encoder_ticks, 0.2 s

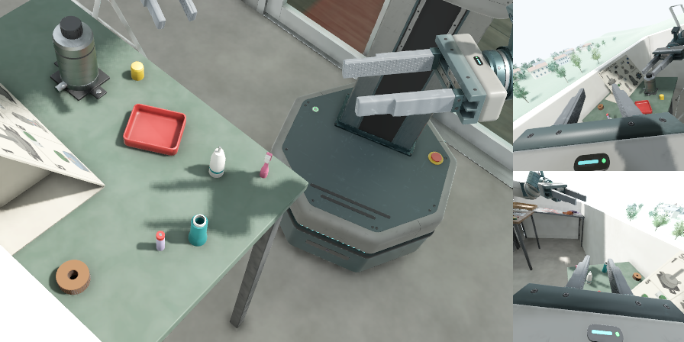R joints 2 46 39 117 -72 80 -36, 501 -421 253, 62 75 -26, 77 -63 2, 42. L joints 86 33 -79 124 29 -34 -131, 599 -115 362, 48 -87 -13, -87 -45 -22, 66. Torso joints 648. Camera 1134 -122 933, -53 -9 -84, -37 92 13
2067,2575,2495,3377,1229,2957,1640,42,3024,2418,1146,3458,2380,1660,562,66,648

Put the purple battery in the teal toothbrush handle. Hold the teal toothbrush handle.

2240,2655,2247,3288,1176,3023,1407,42,3026,2401,1044,3333,2439,1837,498,66,648
